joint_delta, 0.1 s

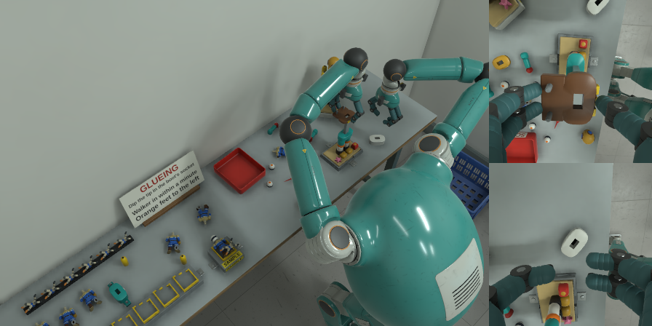R joints 99 114 -55 133 -68 89 47, 358 -345 120, -1 -1 -100, -100 1 1, 29, tips 0 -24 130, 12 23 131, -12 22 130. L joints 146 13 -69 65 -70 102 -92, 406 -182 229, 0 0 -100, -100 -2 0, 58, tips 0 36 145, 12 -38 146, -12 -38 146. Torso joints 337. Base. Camera -266 797 1475, 47 -38 -80, -65 -76 -3

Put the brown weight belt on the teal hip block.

R500500500500500500500501t500499500i500500500m500500500 L503483499479494494495485t500489498i500509499m500509499 B500500500
